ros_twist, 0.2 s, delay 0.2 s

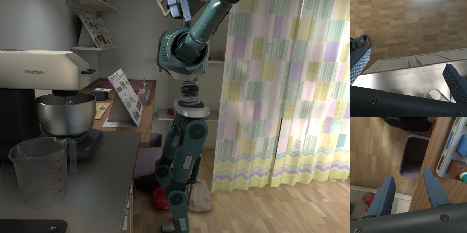R 62 -728 1069, 0 0 -100, 93 36 0, 42. L 144 607 1383, -29 13 -95, 42 91 0, 110. Base. Camera 258 1333 1321, -14 -94 -30, -99 13 5

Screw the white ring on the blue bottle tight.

right_twist: {linear: {x: 0.000, y: 0.000, z: 0.000}, angular: {x: 0.00, y: 0.00, z: 0.00}}
right_gripper: {position: 0.042}
left_twist: {linear: {x: 0.000, y: 0.000, z: 0.000}, angular: {x: 0.00, y: 0.00, z: 0.00}}
left_gripper: {position: 0.110}
cmd_vel: {linear: {x: 0.010, y: 0.010}, angular: {z: 0.31}}
